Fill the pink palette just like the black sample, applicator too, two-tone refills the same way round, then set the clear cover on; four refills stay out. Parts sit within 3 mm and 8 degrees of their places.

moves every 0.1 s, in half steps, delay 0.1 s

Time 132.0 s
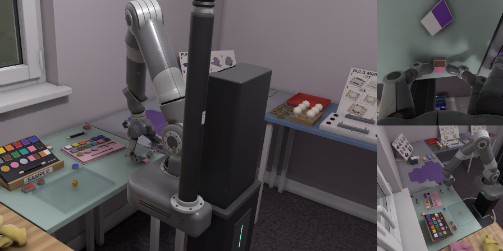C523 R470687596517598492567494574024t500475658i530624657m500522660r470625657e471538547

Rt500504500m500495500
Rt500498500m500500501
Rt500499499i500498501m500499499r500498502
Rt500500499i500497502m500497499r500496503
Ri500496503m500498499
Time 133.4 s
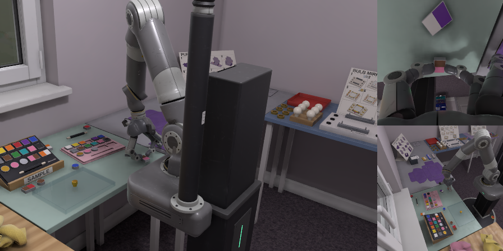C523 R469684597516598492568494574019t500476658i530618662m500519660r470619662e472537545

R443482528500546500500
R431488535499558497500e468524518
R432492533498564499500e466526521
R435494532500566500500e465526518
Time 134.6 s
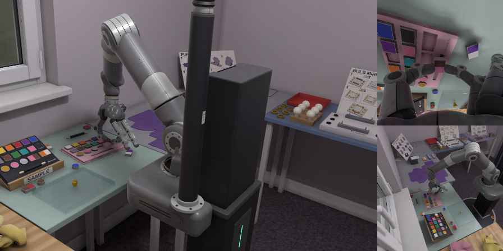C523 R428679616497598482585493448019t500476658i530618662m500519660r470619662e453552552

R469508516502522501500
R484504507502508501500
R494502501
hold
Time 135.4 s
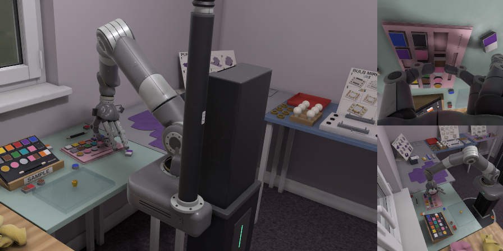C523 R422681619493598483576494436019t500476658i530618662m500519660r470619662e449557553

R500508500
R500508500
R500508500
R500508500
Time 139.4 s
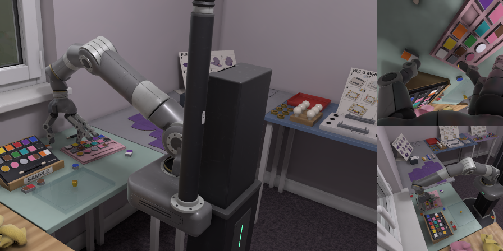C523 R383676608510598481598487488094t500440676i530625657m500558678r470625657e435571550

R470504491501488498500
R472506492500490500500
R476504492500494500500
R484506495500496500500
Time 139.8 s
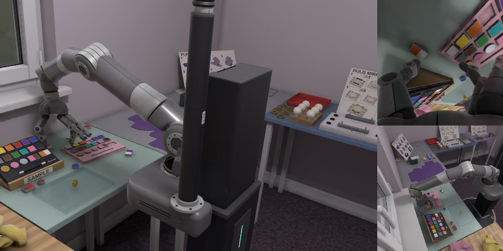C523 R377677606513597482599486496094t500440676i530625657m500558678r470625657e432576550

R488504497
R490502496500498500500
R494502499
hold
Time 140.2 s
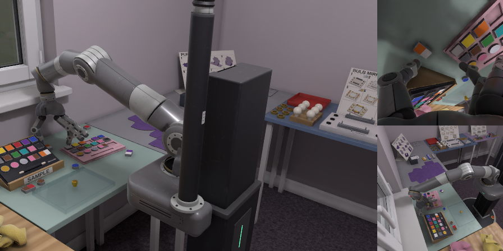C523 R374677605514597482599486498094t500440676i530625657m500558678r470625657e431579550

hold
hold
R499504502
R501510503
R501514503
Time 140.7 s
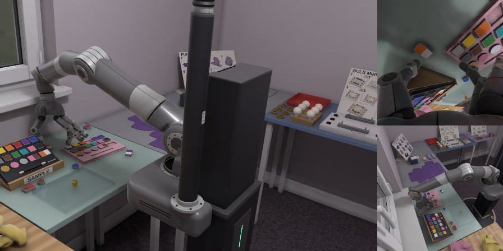C523 R374678605514597482599486498094t500440676i530625657m500558678r470625657e430580551

R499514502
R500514500
R502512501
R503506502
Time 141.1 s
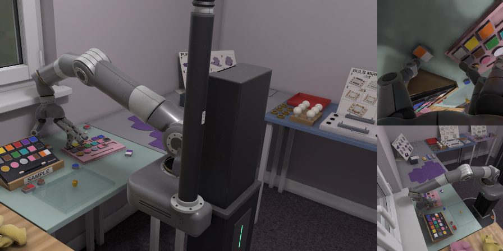C523 R374681606514597482599486498094t500440676i530625657m500558678r470625657e430581551

R506502506
R513500513
R520500517
R522500521
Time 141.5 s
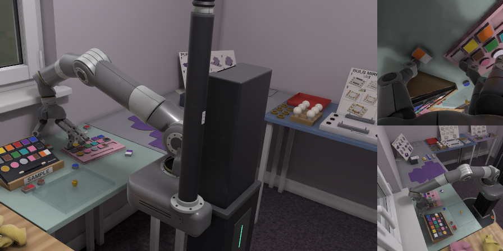C523 R375682607514597482599486498094t500440676i530625657m500558678r470625657e430581552

R522500521
R521500523
R523500524
R522500521
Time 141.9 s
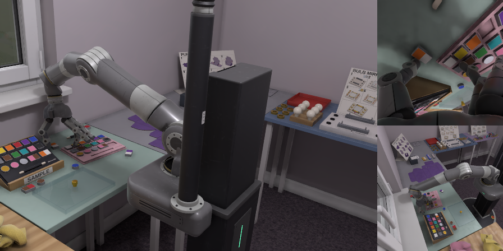C523 R380682612514597482599486498094t500440676i530625657m500558678r470625657e432580554

R520500517
R513500513
R508500510
R503496502
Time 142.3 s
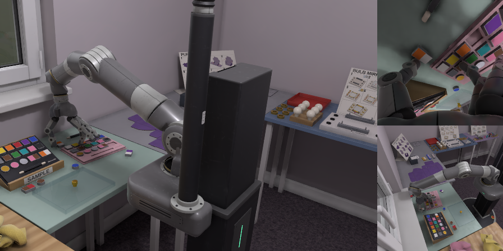C523 R384682616514597482599486498094t500440676i530625657m500558678r470625657e433580556

R501492498
R498482499
R499476502500498500500t500504500m500496500
R502482501502496501500t500512499m500488499
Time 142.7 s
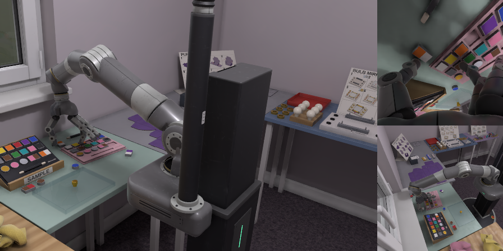C523 R385680616514597482599486498094t500440676i530625657m500558678r470625657e434579556

R501494498502494501500m500488498
R498500499504492500500t500509497m500488492
R498500499504490500500t500510490m500486483
R499500497506486501500t500512485m500488485
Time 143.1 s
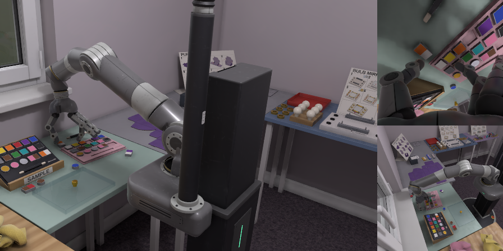C523 R385678616514598485599486502070t500451675i530625657m500544675r470625657e434577555

R500500496510480504500t500512485m500490491
R500500496512478503500t500509491m500490498
R500500496512476503500m500495500
R500502496511476505500t500503499m500495500
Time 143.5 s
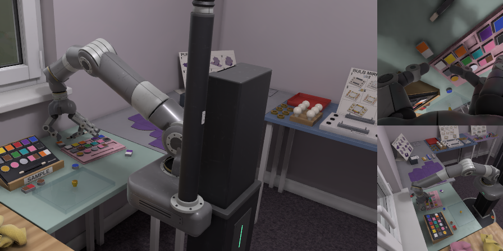C523 R385678616513599493598488515040t500465659i530625657m500529660r470625657e434572550

R499500497513474506500t500503501
R499500497515474507500t500505502
R500502496515474507500t500499500i500499501m500498499r500498501
R501502498512474507500t500503500i500500499m500499500r500500499
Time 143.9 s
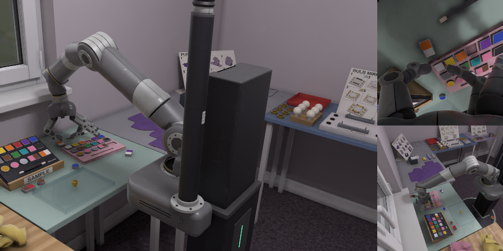C523 R385678615509599505594490533031t500470658i530625657m500524660r470625657e436566545

R498500499512472507500t500501500i500499500m500499500r500499501
R498502499512472507500i500497502m500499500r500498502
R497502498511474509500i500501499r500501500
R496502502510474511500t500502500i500502499m500501500
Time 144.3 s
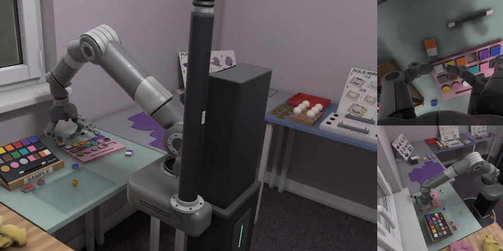C523 R384679615502599515585491552029t500471658i530623658m500523660r470623658e439560541

R495502504510474511500
R490504505510476511500
R487504506508478510500
R487504509508478510500
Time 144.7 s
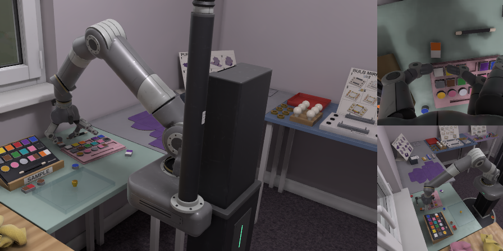C523 R382680616490597522574493567028t500473658i530625657m500524660r470625657e443555541

R486502510505480510500
R487502509503488507500
R487502509502494504500
R487502506
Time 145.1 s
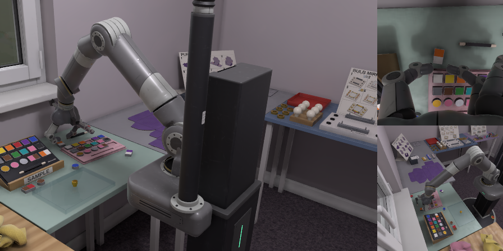C523 R379680618481595524565494576028t500473658i530625657m500524660r470625657e446554545

R490500505499498502500
R495500504
R499500502
R500500500502500501500
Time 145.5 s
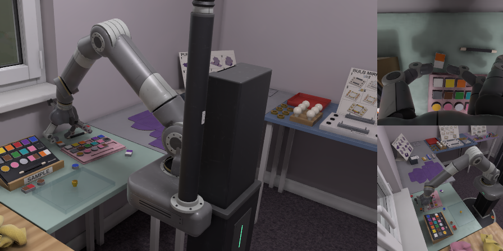C523 R377681619480595523563494577028t500473658i530625657m500524660r470625657e446555546

hold
hold
R499508502500502500500
R495516504500504500500
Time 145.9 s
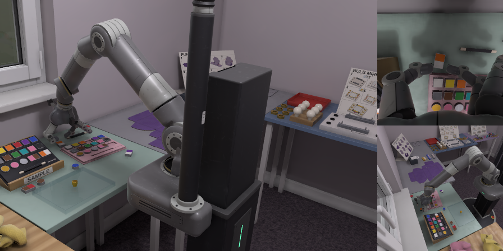C523 R377681619480595524563494577028t500473658i530625657m500524660r470625657e446555546

R494522506500504500500
R495522504500504500500
R496518502e495512508
R496512502
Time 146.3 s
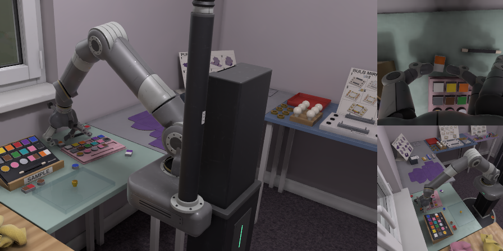C523 R376685620480595524566494575028t500473658i530625657m500524660r470625657e443558547

hold
hold
Rt500504500m500496500
Rt500505500m500495500
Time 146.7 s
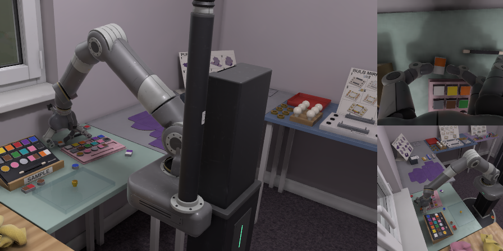C523 R376686620480595525566494575028t500473658i530625657m500524660r470625657e443559548

Rm500495500
Rt500504500m500495500
Rt500499500m500499500
R500502500t500499499i500498501m500499499r500498501
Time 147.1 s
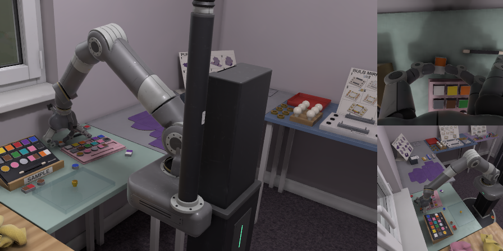C523 R376686620480595525566494575020t500477659i530625657m500520660r470625657e443559548

Rt500501499i500497502m500497499r500497502
Ri500497503m500498499r500496504
Ri500496503r500496503
Ri500496503r500496503
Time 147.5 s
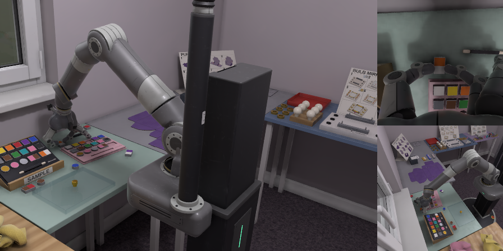C523 R376687620480595525566494575019t500476658i530622659m500519660r470622659e443559548

Ri500497502
hold
R501498498
R503494499
R504484498
